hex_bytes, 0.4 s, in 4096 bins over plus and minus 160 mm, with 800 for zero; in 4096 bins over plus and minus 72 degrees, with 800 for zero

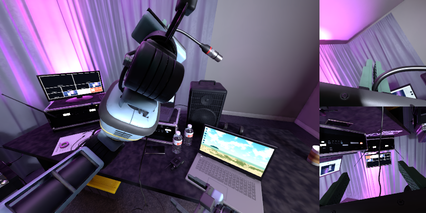R 87 463 248, -68 22 70, -69 12 -71, 99. L 13 -58 364, 11 -43 89, 74 63 22, 5. Head 14 26. Camera 697, 0 44 90, 100 0 0

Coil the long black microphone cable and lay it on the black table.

93686A8C681983380E1A8800800800800800800FF1800800
